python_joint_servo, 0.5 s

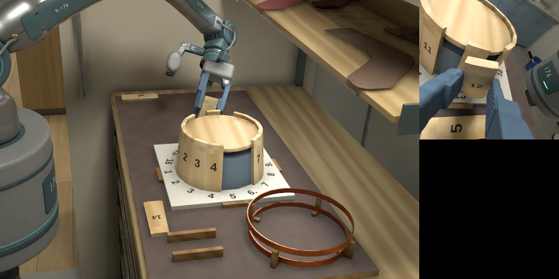R joints -31 62 69 -29 98 -44, 540 170 124, -32 -76 -56, -95 22 24, 37. Torso joints 247. Base. Camera 332 -1103 701, 16 87 -46, 99 -16 5
arm.servo_j([-0.549, 1.079, 1.200, -0.513, 1.713, -0.764])
arm.gripper.move(0.037)
torso.move(0.247)
base.move(0.000, 0.000, 0.000)

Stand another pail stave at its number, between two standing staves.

arm.servo_j([-0.482, 1.179, 0.967, -0.504, 1.761, -0.553])
arm.gripper.move(0.027)
